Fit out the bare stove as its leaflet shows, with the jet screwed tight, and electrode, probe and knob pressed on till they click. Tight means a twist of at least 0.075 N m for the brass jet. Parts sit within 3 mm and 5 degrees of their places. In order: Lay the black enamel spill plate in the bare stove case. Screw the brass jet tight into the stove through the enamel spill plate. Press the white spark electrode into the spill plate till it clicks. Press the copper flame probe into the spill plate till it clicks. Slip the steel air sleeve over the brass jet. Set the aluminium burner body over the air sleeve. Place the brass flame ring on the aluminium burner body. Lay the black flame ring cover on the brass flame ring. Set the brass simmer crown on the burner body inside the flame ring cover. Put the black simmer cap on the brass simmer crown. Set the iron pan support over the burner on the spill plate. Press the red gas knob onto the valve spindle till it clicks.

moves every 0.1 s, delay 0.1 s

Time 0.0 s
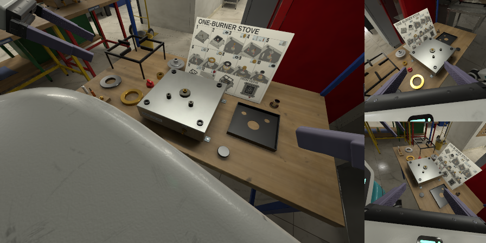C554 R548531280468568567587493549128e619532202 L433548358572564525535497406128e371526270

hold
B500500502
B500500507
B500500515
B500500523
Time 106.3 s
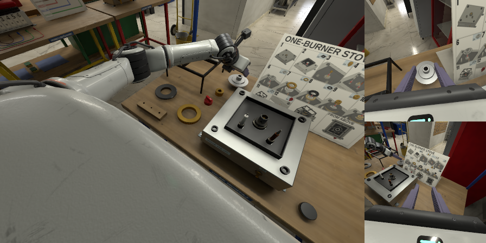C554 R625546257516556581598500481042e595537135 L573600402557567547564499423061e465553341

L507517504
L506516504
L505512504
L503506502
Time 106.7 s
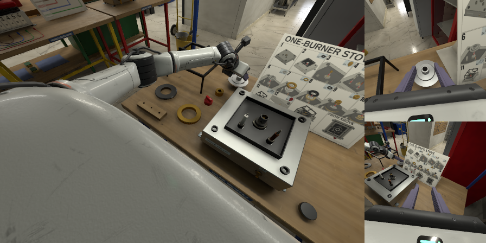C554 R625546257516556581598500481042e595537135 L576607404557567547564499423061e470555339

hold
hold
L500500500500500500460
L500500500500500500460
L500500500500500500460
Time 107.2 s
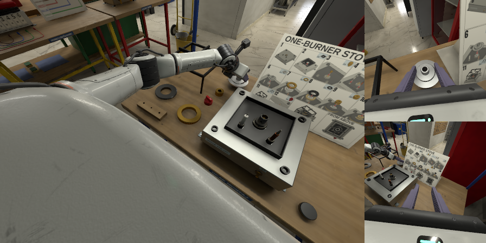C554 R625546257516556581598500481042e595537135 L577609404557567547564500423061e472556338

hold
L500500500500500500460
L500500500500500500472
hold
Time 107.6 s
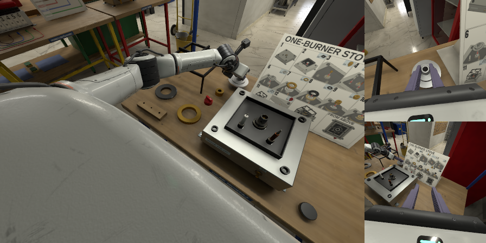C554 R625546257516556581598500481042e595537135 L577609404557567547564500423027e472556338

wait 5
L500488499
L500475498
L501460494501501499500
L499454487500502499500e487480509
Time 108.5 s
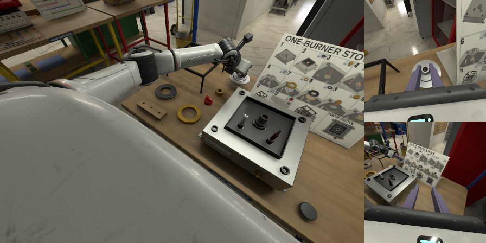C554 R625546257516556581598500481042e595537135 L576602404557567547564500423027e471554339

L499449482500502499500
L499448479500502500500
L499450475500503500500
L499452471500504500500
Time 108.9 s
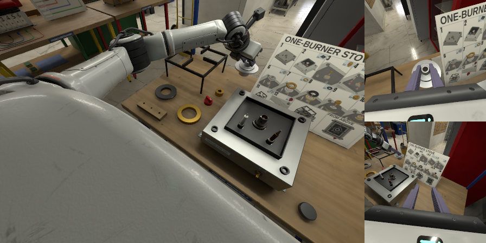C554 R625547257516556581598500481042e595537135 L576581395559567545562500421027e466546342

L499459463500505500500
L498466456500505499500
L498476450500505499500
L498485447500506500500
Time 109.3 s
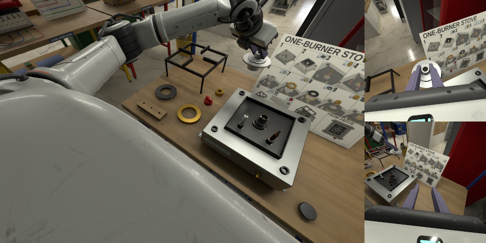C554 R625547257516556581598500481042e595537135 L575565379562567541556499417027e461539344

L498492444500507500500
L498497443500507500500
L497501443499506500500e500499500
L498503443499506500500e502499500
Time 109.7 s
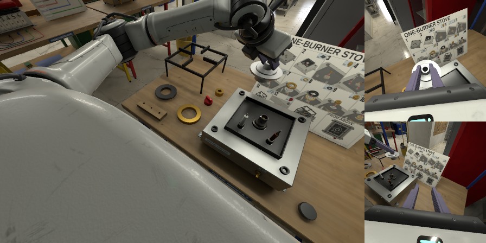C554 R625547257516556581598500481042e595537135 L574563355565567536548500412027e459539344

L498506444500507500500
L498509446500507500500
L498513454499506500500
L499517464499504500500
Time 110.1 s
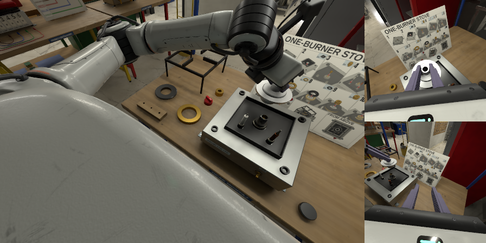C554 R625546257516556581598500481042e595537135 L572566331568567529540499408027e461540344

L499520479
L500518491500501500500
L500511498
hold
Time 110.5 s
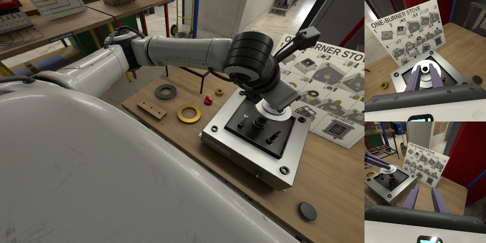C554 R625546257516556581598500481042e595537135 L572574324569567527537499407027e463544343

hold
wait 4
L499500500
L499502500
L500504501
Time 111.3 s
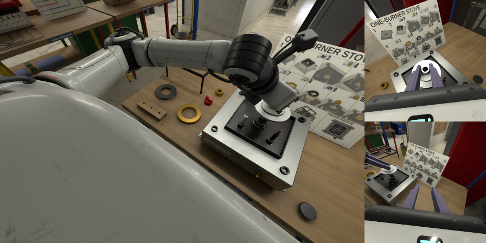C554 R625546257516556581598500481042e595537135 L572574324569567527537499407027e462545343

L500504501501501499500
L500504501
L499504500500500500500
L499505500
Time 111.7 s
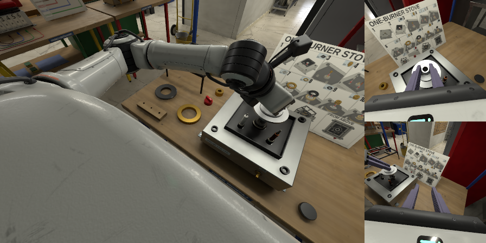C554 R625546257516556581598500481042e595537135 L572576324570566527536499407027e461546343

L500505499
L500504500
L500504500
L500504500
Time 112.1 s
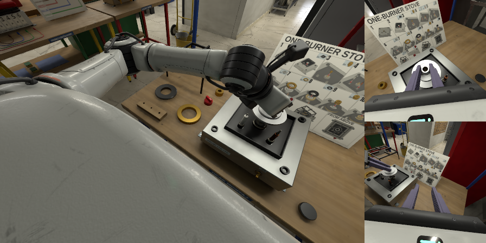C554 R625546257516556581598500481042e595537135 L572579324569567527537499407027e461547343

L500504500
L499504500
L499504500
L500504500
